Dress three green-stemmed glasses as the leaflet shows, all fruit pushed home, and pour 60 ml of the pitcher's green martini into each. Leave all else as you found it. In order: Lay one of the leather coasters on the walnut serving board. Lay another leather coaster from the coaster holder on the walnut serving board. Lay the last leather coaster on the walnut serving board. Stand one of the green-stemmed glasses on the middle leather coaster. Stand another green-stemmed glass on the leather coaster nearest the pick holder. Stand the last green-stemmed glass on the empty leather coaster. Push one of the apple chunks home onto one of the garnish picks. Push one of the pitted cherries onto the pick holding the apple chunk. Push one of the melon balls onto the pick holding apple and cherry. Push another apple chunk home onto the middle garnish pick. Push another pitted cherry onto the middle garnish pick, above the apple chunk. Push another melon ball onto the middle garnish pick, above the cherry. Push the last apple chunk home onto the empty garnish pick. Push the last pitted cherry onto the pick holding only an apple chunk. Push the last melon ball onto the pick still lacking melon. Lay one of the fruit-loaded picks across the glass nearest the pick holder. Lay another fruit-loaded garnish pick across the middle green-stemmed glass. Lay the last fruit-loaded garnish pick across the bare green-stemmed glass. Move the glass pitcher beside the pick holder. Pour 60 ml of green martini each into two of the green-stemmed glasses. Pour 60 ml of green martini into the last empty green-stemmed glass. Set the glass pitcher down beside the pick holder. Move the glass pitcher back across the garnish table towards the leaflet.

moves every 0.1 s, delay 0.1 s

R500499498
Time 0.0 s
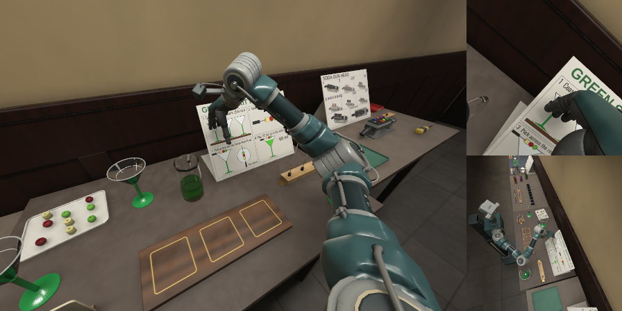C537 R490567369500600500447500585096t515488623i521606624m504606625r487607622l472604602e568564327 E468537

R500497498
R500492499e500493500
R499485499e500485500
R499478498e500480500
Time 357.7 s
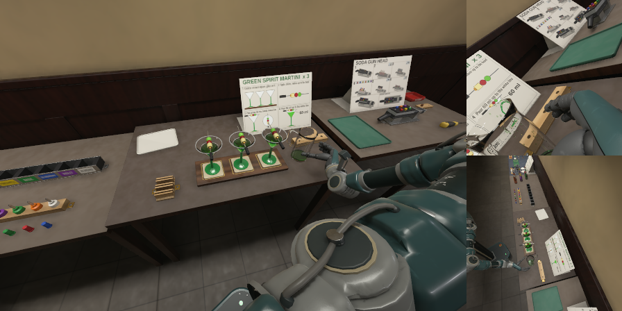C546 R591624377448529581584500554096t515488623i521606624m504606626r488607621l472604603e609542289 E462546

R513491477
R507494487
R502497495
hold
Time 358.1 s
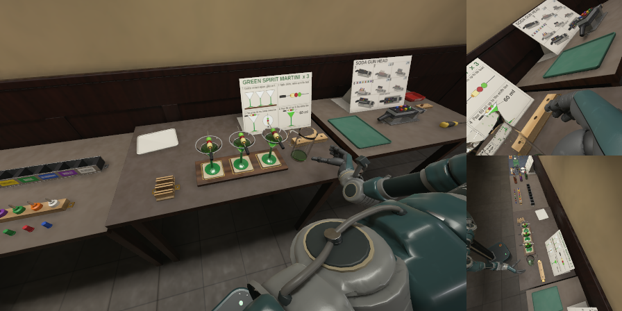C546 R596620369448529581584500554096t515488623i521606624m504606626r488607621l472604602e610536283 E462546

hold
hold
hold
R499500500
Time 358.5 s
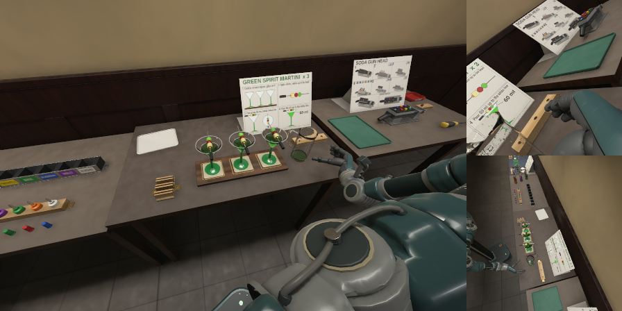C546 R596620368448529580584500554096t515488623i521606624m504606626r488607621l472604602e610536282 E462546

hold
hold
hold
hold
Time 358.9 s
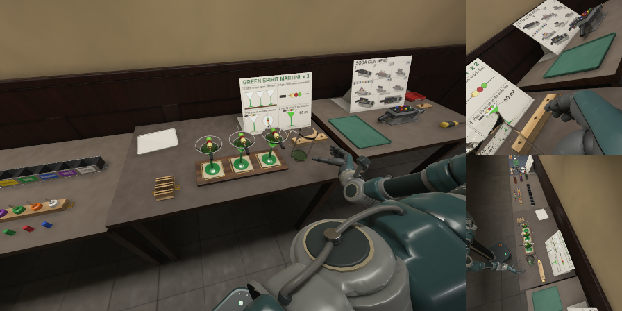C546 R596620368448529581584500554096t515488623i521606624m504606626r488607621l472604602e610536283 E462546

Ri501500500r500492502l500499501
Ri502500500m501500499r500467497l501481507
Ri502500500m502500499r501441474l505449499
Ri502500500m502500500r502445449l507437473
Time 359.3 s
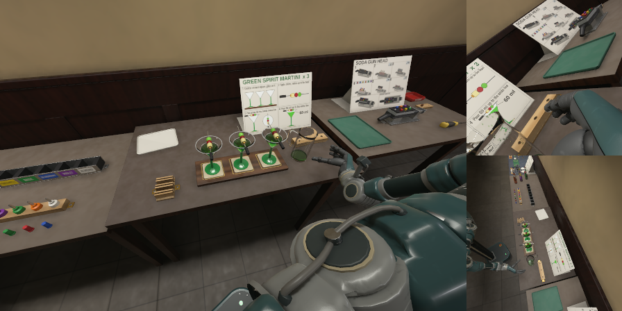C546 R596620368448529581584500554096t515488623i522606624m504606626r488594623l472600605e610536283 E462546

Rr502470453l505458454
R499499500r501493474l501485462
Rl500500484
Rr500500498l501500497
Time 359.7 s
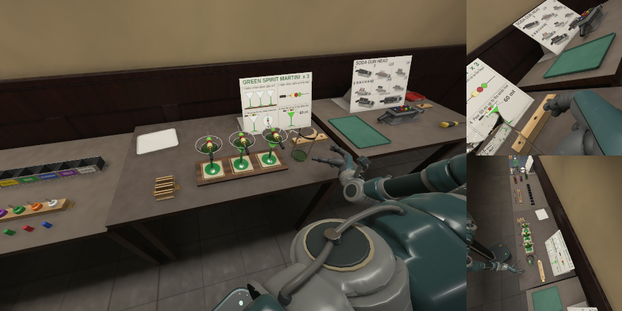C546 R596620369448529581584500554096t515488623i524606624m506606625r490540571l478538566e610536283 E462546

R498494502499498498500r500500498l501500498
R497483506496494494500r500500498
R495472510494491490500r500500498e501479481
R494466512493490488500r500500498l500500498
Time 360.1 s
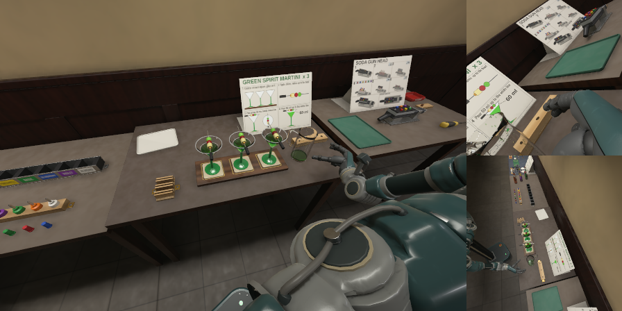C546 R596618370446532578582498557096t515488623i524606624m506606626r490540568l479538562e610534281 E462546

R493465513493489487500
R494467514493488486500
R494470514493489487500l500501499
R494474513492489487500
